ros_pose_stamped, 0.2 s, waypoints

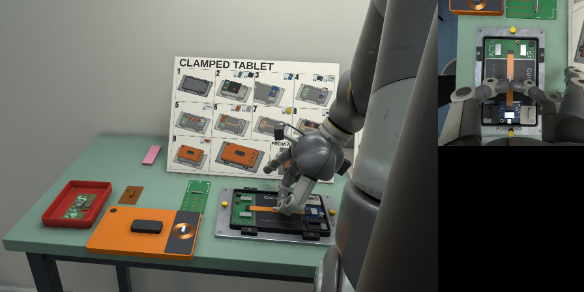R 434 -131 36, 20 40 -90, 88 -47 -1, 0, tips 0 -13 157, 30 110 168, 0 7 159, -30 110 168. Base. Camera -76 219 476, 82 -33 -46, -37 -93 2
pose: {position: {x: 0.4343, y: -0.1313, z: 0.0361}, orientation: {x: -0.836, y: -0.498, z: -0.194, w: 0.121}}
gripper: {position: 0.0000}
thumb: {thumb_x: 0.0000, thumb_y: -0.0130, thumb_z: 0.1573}
index: {index_x: 0.0303, index_y: 0.1103, index_z: 0.1680}
middle: {middle_x: 0.0000, middle_y: 0.0072, middle_z: 0.1592}
ring: {ring_x: -0.0303, ring_y: 0.1104, ring_z: 0.1679}
base: {forward: 0.0000, left: 0.0000, turn_left: 0.000}

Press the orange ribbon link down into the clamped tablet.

pose: {position: {x: 0.4332, y: -0.1320, z: 0.0275}, orientation: {x: -0.826, y: -0.493, z: -0.232, w: 0.143}}
gripper: {position: 0.0005}
thumb: {thumb_x: 0.0000, thumb_y: -0.0119, thumb_z: 0.1563}
index: {index_x: 0.0303, index_y: 0.1097, index_z: 0.1685}
middle: {middle_x: 0.0000, middle_y: 0.0051, middle_z: 0.1588}
ring: {ring_x: -0.0303, ring_y: 0.1095, ring_z: 0.1677}
base: {forward: 0.0001, left: 0.0000, turn_left: 0.000}
